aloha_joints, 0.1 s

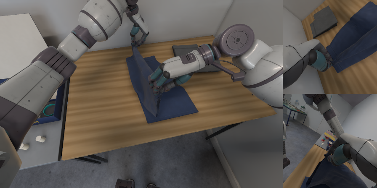R joints 72 49 -54 125 116 -64 -51, 447 -9 258, -17 38 -91, -32 85 42, 0, tips 21 54 151, 29 71 154, 6 68 153. L joints 82 24 -45 73 60 -95 -36, 827 166 151, -13 37 -92, -34 85 39, 0, tips 18 -55 151, 29 -69 155, 6 -69 155. Torso joints 479. Base. Head 10 58. Camera 184 12 647, 52 9 -85, 17 -98 0
[1.428, 0.427, -0.790, 1.268, 1.051, -1.662, -0.628, 0.00, 0.018, -0.055, 0.151, 0.029, -0.069, 0.155, 0.006, -0.069, 0.155, 1.257, 0.861, -0.943, 2.180, 2.026, -1.114, -0.883, 0.00, 0.021, 0.054, 0.151, 0.029, 0.071, 0.154, 0.006, 0.068, 0.153, 0.479, 0.000, 0.000, 0.000, 0.175, 1.020]

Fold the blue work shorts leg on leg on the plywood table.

[1.417, 0.457, -0.769, 1.298, 1.071, -1.667, -0.634, 0.00, 0.026, -0.082, 0.138, 0.029, -0.045, 0.144, 0.007, -0.056, 0.148, 1.300, 0.816, -0.980, 2.211, 1.970, -1.081, -0.799, 0.00, 0.026, 0.080, 0.137, 0.029, 0.049, 0.145, 0.007, 0.061, 0.149, 0.478, 0.000, 0.000, 0.000, 0.174, 1.020]
